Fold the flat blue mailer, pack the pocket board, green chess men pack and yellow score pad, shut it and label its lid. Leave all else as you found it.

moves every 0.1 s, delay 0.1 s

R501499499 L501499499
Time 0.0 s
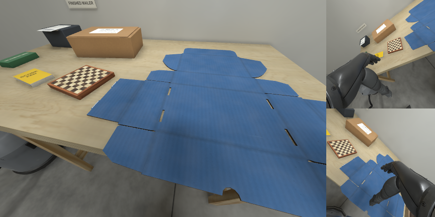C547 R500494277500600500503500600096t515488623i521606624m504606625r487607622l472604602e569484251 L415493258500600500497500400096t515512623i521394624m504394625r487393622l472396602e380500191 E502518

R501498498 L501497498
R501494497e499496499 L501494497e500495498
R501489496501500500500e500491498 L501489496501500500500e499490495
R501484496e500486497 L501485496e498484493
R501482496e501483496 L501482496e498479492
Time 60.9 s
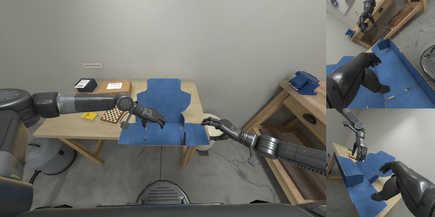C548 R557624323444576533446437555079t515502625i524595625m506595626r490540566l478539559e638561245 L485629332505600508400505501080t514500624i521406625m504405625r487405622l472404607e394557298 E499548

R471500510500489488500 L478495485499494496500
R471499510500489487500t500499500 L478495485498495496500
R470498511500489487500 L478495486499495496500
R472498510499490488500e489487542 L478495487499495496500
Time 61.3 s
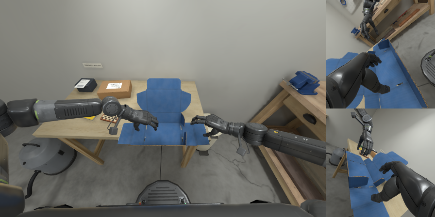C548 R546625326453585524428447546080t515499624i524594625m506594626r490540566l478539559e635564256 L477627326509599507401510493080t514500624i521406625m504405625r487405622l472404607e384557288 E499548

R468499511499488487500e483481551 L475495484499494496500
R463500512499486484500e474469562 L471494481498493495500
R458500514499484481500e461461570 L467493478498492495500
R453500516499482478500 L462491476498490494500e472496445
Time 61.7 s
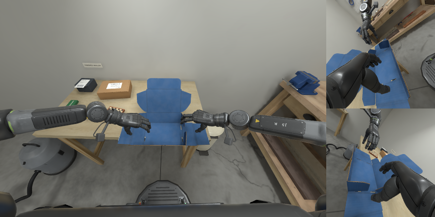C548 R534625330465592517414462533080t515499624i524594625m506594626r490540566l478539559e628557275 L468625320515599507402516484080t514500624i521406625m504405625r487405622l472404607e375557276 E499548

R446501517499479476500 L457491472498489493500
R448507516499480478500 L466493477499492494500
R458518512499484483500 L483497488499496497500
R475530507500491490500
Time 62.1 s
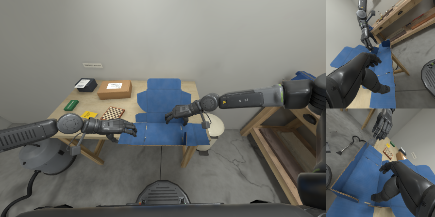C548 R516627337492599510401491509080t515499624i524594625m506594626r490540566l478539559e604542303 L453622310522597508407524471080t514500624i521406625m504405625r487405622l472404607e366557253 E499548

R490541504500496496500
R500547501500499499500
R502549499 L502499499
R501539498
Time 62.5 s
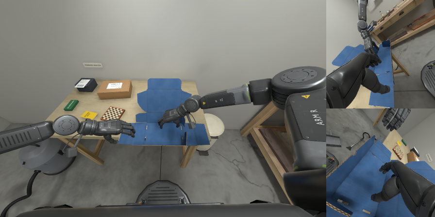C548 R510642339500600508400500500080t515499624i524594625m506594626r490540566l478539559e592549311 L453622310523597507408524470080t514500624i521406625m504405625r487405622l472404607e366557252 E499548

R500527498
R500513499
R502508499
R502508499
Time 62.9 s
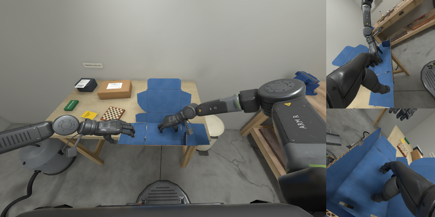C548 R509652339499600509400499500079t515499624i524593625m506594626r490540566l478539559e590558312 L453622310523597507408524470080t514500624i521406625m504405625r487405622l472404607e366557252 E499548

Ri500502500
Ri500503500
hold
hold
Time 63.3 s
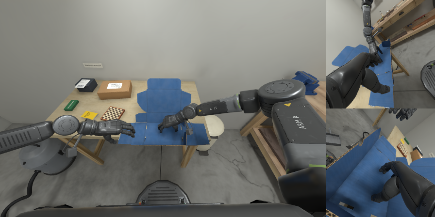C548 R509652339499600509400499500079t515499624i524592626m506594626r490540566l478539559e590558312 L453622310523597507407524470080t514500624i521406625m504405625r487405622l472404607e365557252 E499548

Ri500504500
hold
Rt501501500i500505499 L501499502
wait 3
Ri500505500 L500500500t502500500i500499500
Ri500506500 Lt522491501i501488497m500494500r500499500
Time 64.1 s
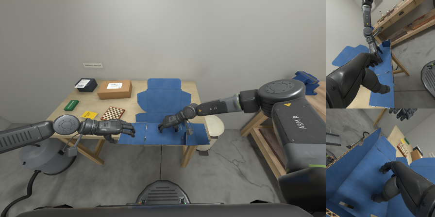C548 R509652339499600509400499500079t515499624i524593625m506594626r490540566l478539559e590558312 L453622310523597507407524470080t514500624i521406625m504405625r487405622l472404607e366557253 E499548

Lt548462493i502477493m500477498r499487498l498497499
Lt555436475i504461479m500456488r498473493l494488493
Rt501500501 Lt530421458i504465477m500452478r497464486l491481487
Ri500500499m500501500 Lt496432457m501472484r496466480l491478482
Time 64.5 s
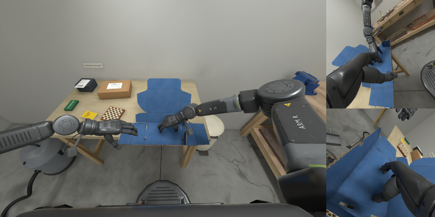C548 R509652339499600509400499500082t515499624i524597625m506593625r490540566l478539559e590558312 L453622310523597507407524470071t564466618i523380616m504380623r486391620l470400605e365557253 E499548

Rt501502501 Lt482459473i502490490m501489491r497479484
Ri500498499m500502500 Lt485483490i500498498m500495495r499495495l497493492
Ri500498500 Lt496501502i496514513m499508507r500506504l499498497
Ri500497501m500503501 Lt495515510i490545528m499555521r501530517l500511508
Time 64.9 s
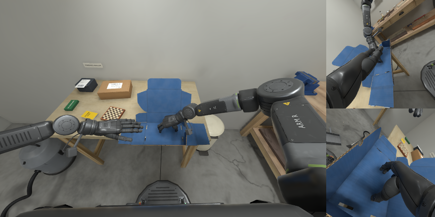C548 R509652339500600509400500500082t515498625i524598624m506593625r490540566l478539559e589557313 L453622310523597507408524470031t561399575i527357598m505350605r483358601l461379588e366557253 E499548

Rt501503500i499496501 Lt487529512i492576526m501596498r504578508l506549516
Ri499495501 Lt475540505i496575511m502588462r507591469l514577492
Rt501503500i499495501 Lt469539496i500546500m502547454r506563451l515564464
Ri500494501m499503501 Lt478526493i500517497m501512474r503520459l514529461
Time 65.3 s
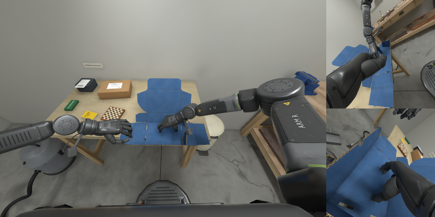C548 R509652340500600510400500500082t515498624i524598624m507593625r490540566l478539559e589557312 L453622310523597507407524471000t545426588i517430629m505444605r487440609l464433602e366557253 E499548

Rm499504501 Lt489514496i500502499m501503493l505505481
Rt501504501i500494502 Lt495504497i500504499m500500494r500499494l501501494
Ri500493502 L501502500501500498500t498502499i500504499l500500496
L502509497503498493500t498502499i500503499r500500499l500499496
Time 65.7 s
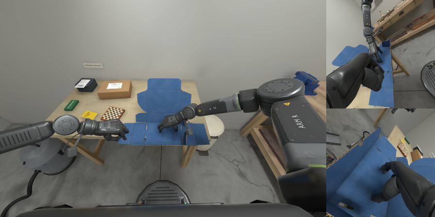C548 R509652340499600510400499500082t515498624i523597625m506593625r490540566l478539559e590558312 L453622310523597507408524470000t524454582i517449626m506457577r490460567l478462563e366557253 E499548

Ri500495501 L501517494504496488500t499501499
Rt500506501i500497501m500498500r500500499 L501522493505496485500t498501499
Rt500512501i500495501m500495500r500500497l501501498 L500521494505496487500t499500499
Rt501518501i500491501m500491500 L500518497504496490500
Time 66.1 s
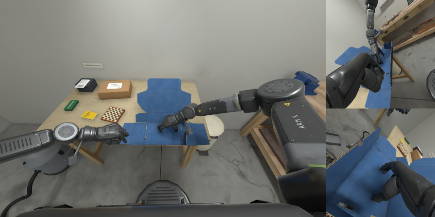C548 R509652340499600509400499500082t515498625i524596626m506595626r490540566l478539559e590558312 L454627308536593512413538469000t522456581i517452625m506456574r490460566l478461560e365560249 E499548

Rt501520501i500490501m500491500r500500497l501501497 L501513498503497494500
Rt501518501i500491501m500495500r500500497 L503511499502499495500e501513496
Rt501512500m500500499r500500497l500500498e502508499 L503510499502499495500e502518493
Rt501506500i500494500m500504500r500500497l500500498 L502510499502499495500e502521489
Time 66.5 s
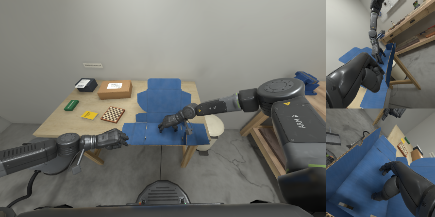C548 R509652340500600509400500500072t514503625i524596626m506586626r490540562l479540556e589557313 L454633307544588518419548467000t521456580i517452625m506456574r490460566l478461560e365564246 E499548

Rt501502500i500495500m500505500r500500497l500500498 L502510499502498495500e503522488
Rt501500500i500496500m500504500l500501498 L502511499502498496500e504522487
Rt501499500i500497500m500503500r500501499 L503518501501498497500e506527489
Rt501498500r500501501l500500501 L505525504500499498500e509533493
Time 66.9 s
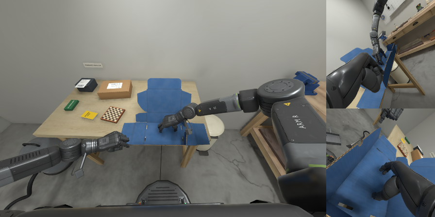C548 R509652340500600509400500500073t514505625i524595625m506590625r490540559l479540553e590558312 L455637307550584522423554467000t521456580i517452625m506456574r490460566l478461560e366573242 E499548

Rt501497500i500498500m500502500r500501502l500499502 L505521514500500498500e511533499
Rr500500503l500499503 L502510525501500497500e512530504
Ri500499501 L504500534502499496500e513528508
Rt501497500r500500502l501500502 L510496536502499495500i500502499e517533510
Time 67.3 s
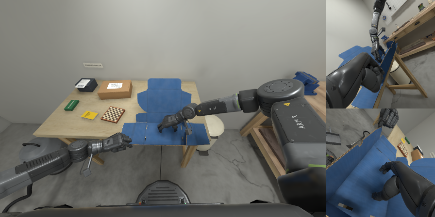C548 R509652340500600509400500500075t514504625i524595625m506593625r490541561l478540555e590558312 L456645312553582523425557467000t521456580i517452625m506456574r490460566l478461560e370585241 E499548

Rr500500502 L520494534503497494500e520535509
Rl500500501 L528494528503495494500i500501500e522535507
Rt500496500l500499501 L534498520502495495500e522530508
Rr500500501 L538501512502496497500
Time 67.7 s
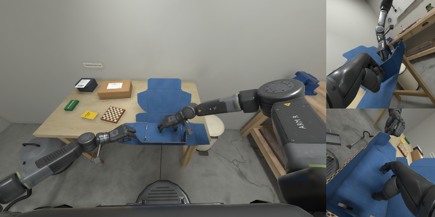C548 R509652340500600509400500500075t515504625i524595626m506593625r490541563l479540557e590558312 L462643324558577527431564467000t521456580i518455623m506456574r490460566l478461560e378598244 E499548

Rm500501500 L538506505501499499500i499496501
Rl500500501 L537511499501503500500
L532512494498510502500i499496501
L528510489495518505500
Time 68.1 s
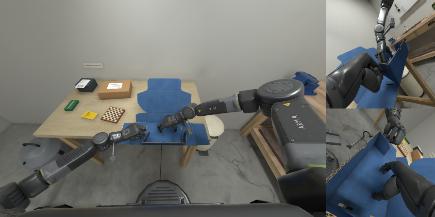C548 R509652340500600509400500500075t514504625i524594626m506594625r491541564l479539558e590558312 L476645327560575529433567467000t521456580i518454624m506456574r490460566l478461560e385607249 E499548

L523507486488524509500
L518507485482527512500i499496501
L510505489484520510500i499495502e507484542
hold
